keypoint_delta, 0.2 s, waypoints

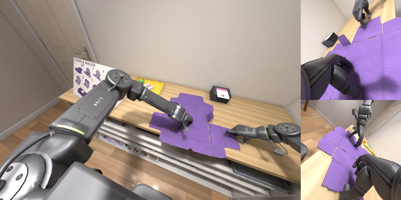R 459 545 255, -10 99 11, -85 -14 51, 32, tips 13 9 91, 13 70 92, 5 37 62, -8 34 56, -18 33 50. L 215 552 337, 0 100 0, -87 1 -49, 69, tips 12 2 104, 18 -80 105, 3 -79 104, -10 -81 102, -23 -80 90. Base. Camera 566, 0 70 72, 100 0 0

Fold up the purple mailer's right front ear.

R439499446494498527496490527t500500500i500499500m499500500r500501500l500501500 L499508500503499501495500496t501499500i500500500m501499501l499499499 B500500500
